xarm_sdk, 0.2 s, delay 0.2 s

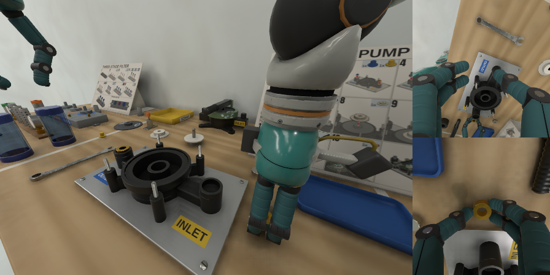R 342 -88 19, 1 1 -100, -91 41 -1, 22, tips 0 -20 145, 12 19 147, -12 19 147. L 433 294 207, 0 -1 -100, 98 -19 0, 35, tips 0 27 146, 12 -25 147, -12 -25 147. Base. Head 0 25. Camera 200 0 212, 91 0 -42, 0 -100 0
right.set_servo_cartesian([342.0, -87.6, 19.3, -179.5, 0.7, -114.0])
right.set_gripper_position(147)
right.move_thumb(0.0, -20.0, 145.5)
right.move_index(11.5, 18.7, 147.1)
right.move_middle(-11.5, 19.0, 146.8)
left.set_servo_cartesian([433.4, 293.6, 207.1, -179.9, 0.5, 79.1])
left.set_gripper_position(235)
left.move_thumb(0.0, 26.7, 145.9)
left.move_index(11.5, -25.2, 146.7)
left.move_middle(-11.5, -25.4, 146.7)
base.move(0.0, 0.0, 0.0)
head.move(0.1, 25.0)

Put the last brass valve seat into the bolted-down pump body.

right.set_servo_cartesian([342.1, -87.6, 19.3, -179.5, 0.7, -114.0])
right.set_gripper_position(29)
right.move_thumb(0.0, -14.7, 144.4)
right.move_index(11.5, 13.1, 146.1)
right.move_middle(-11.5, 14.0, 145.7)
left.set_gripper_position(237)
left.move_thumb(0.0, 26.8, 145.8)
left.move_index(11.5, -25.3, 146.6)
left.move_middle(-11.5, -25.5, 146.6)
base.move(-0.1, -0.1, 0.0)
